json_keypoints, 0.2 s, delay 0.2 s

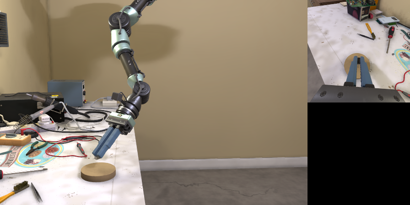R 559 160 66, 77 2 -63, 3 -100 1, 8. Camera 1104 798 373, -77 -62 -19, -63 78 2
{"arm": {"points": [466.1, 157.2, 141.9, 558.6, 174.1, 65.9, 559.5, 145.8, 66.1]}}

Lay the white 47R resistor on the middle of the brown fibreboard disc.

{"arm": {"points": [467.8, 156.4, 132.0, 560.4, 172.8, 56.9, 561.8, 152.8, 56.9]}}
